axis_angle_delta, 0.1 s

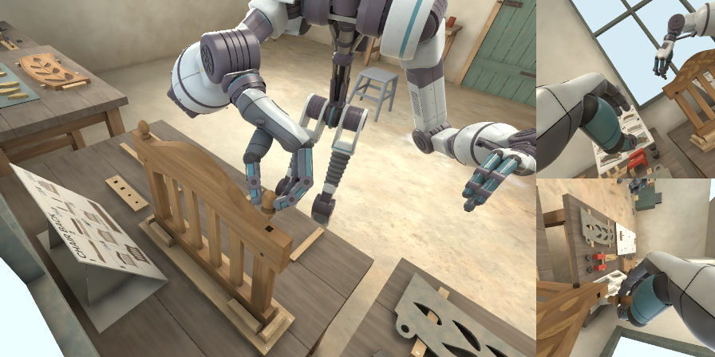R 774 134 1137, 71 21 -68, -29 96 -1, 17, tips 21 38 152, 34 74 154, 9 77 154. L 462 475 1063, 73 -26 -63, -59 24 -77, 51, tips 21 -22 153, 33 -94 154, 9 -94 155. Base. Camera 1083 277 1465, -69 -33 -65, -49 87 7

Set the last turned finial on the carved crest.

right position: 0.1 0.1 -1.6; rotation: 0.60 -0.27 0.76 0.5; gripper: 0.2; thumb: 0.0 0.8 -0.2; index: -0.1 -0.3 -0.1; middle: 0.0 -0.6 -0.2
left position: 0.0 -0.1 0.1; rotation: -0.17 -0.91 -0.36 0.1; gripper: 5.1; thumb: 0.0 0.0 0.0; index: 0.0 0.0 0.0; middle: 0.0 0.0 0.0
base: 0.0 0.0 0.0
